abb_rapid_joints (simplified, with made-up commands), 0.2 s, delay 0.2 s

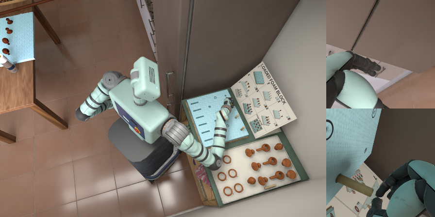R joints 12 50 -17 114 28 -43 -22, 534 -313 943, 77 -42 -48, 50 87 4, 0, tips 15 29 90, 16 46 92, 5 37 62. L joints -57 17 0 109 6 0 -6, 83 384 692, 17 29 -94, -98 8 -16, 81, tips 13 10 103, 18 -89 104, 3 -90 105. Torso joints 286. Base. Camera -220 -442 2216, 28 32 -91, 70 -71 -3
T_ROB_R: MoveAbsJ [12.3,50.5,-17.3,113.8,27.6,-42.6,-21.8], v10, fine, tool0;
T_ROB_R: g_MoveTo 0.0;
T_ROB_R: Set_thumb [14.9,29.2,90.4];
T_ROB_R: Set_index [15.8,45.7,92.1];
T_ROB_R: Set_middle [5.4,36.8,62.0];
T_ROB_L: MoveAbsJ [-57.2,17.3,0.1,108.9,6.0,-0.3,-5.8], v10, fine, tool0;
T_ROB_L: g_MoveTo 80.6;
T_ROB_L: Set_thumb [12.8,10.3,103.3];
T_ROB_L: Set_index [17.8,-89.0,104.3];
T_ROB_L: Set_middle [3.4,-89.5,105.2];
Set_torso [286.1];
Set_base [0.0,0.0,0.0];

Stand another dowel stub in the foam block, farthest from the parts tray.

T_ROB_R: MoveAbsJ [12.1,50.0,-17.5,113.2,27.0,-41.9,-22.1], v30, fine, tool0;
T_ROB_R: g_MoveTo 0.5;
T_ROB_R: Set_thumb [14.9,34.9,90.6];
T_ROB_R: Set_index [15.9,42.8,91.6];
T_ROB_R: Set_middle [5.4,36.9,61.5];
